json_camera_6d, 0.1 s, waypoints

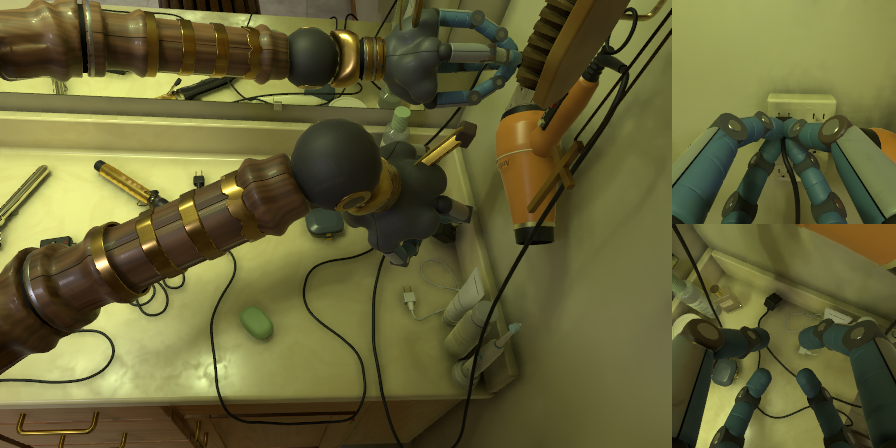R 120 -18 680, 42 12 90, -19 98 -4, 48, tips 0 -34 179, 34 0 179, 0 34 179, -33 0 179. L 244 -236 685, 100 -2 8, 8 18 -98, 3, tips 0 11 178, 11 0 177, 0 -12 178, -11 0 176. Base. Camera 852, 10 -56 -82
{"right": {"position": [0.120, -0.018, 0.680], "rotation": [0.885, 0.155, -0.438, -0.194, 0.980, -0.045], "gripper": 0.048, "thumb": [0.000, -0.034, 0.179], "index": [0.034, 0.000, 0.179], "middle": [0.000, 0.034, 0.179], "ring": [-0.033, 0.000, 0.179]}, "left": {"position": [0.244, -0.236, 0.685], "rotation": [-0.010, -0.984, -0.180, 0.084, 0.179, -0.980], "gripper": 0.003, "thumb": [0.000, 0.011, 0.178], "index": [0.011, 0.000, 0.177], "middle": [0.000, -0.012, 0.178], "ring": [-0.011, 0.000, 0.176]}, "base": [0.000, 0.000, 0.000]}

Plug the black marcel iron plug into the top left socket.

{"right": {"position": [0.119, -0.018, 0.680], "rotation": [0.885, 0.155, -0.438, -0.193, 0.980, -0.045], "gripper": 0.048, "thumb": [0.000, -0.034, 0.179], "index": [0.033, 0.000, 0.179], "middle": [-0.001, 0.034, 0.179], "ring": [-0.034, 0.000, 0.179]}, "left": {"position": [0.250, -0.237, 0.686], "rotation": [-0.011, -0.983, -0.181, 0.085, 0.179, -0.980], "gripper": 0.000, "thumb": [0.000, -0.007, 0.167], "index": [-0.010, 0.000, 0.162], "middle": [0.000, 0.012, 0.162], "ring": [0.009, 0.000, 0.163]}, "base": [0.000, 0.000, 0.000]}
